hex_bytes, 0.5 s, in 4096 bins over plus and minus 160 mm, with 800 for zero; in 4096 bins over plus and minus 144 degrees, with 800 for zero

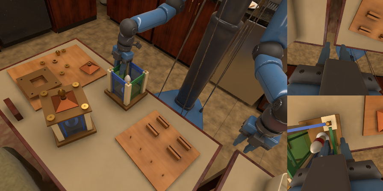R -42 629 663, -14 98 -16, -75 0 66, 28. L 421 545 257, 0 100 0, -76 0 65, 28. Base. Camera 765, 10 77 63, 99 -13 0

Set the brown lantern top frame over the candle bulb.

8D97FF406800800800B26800800800800800800B35800800800
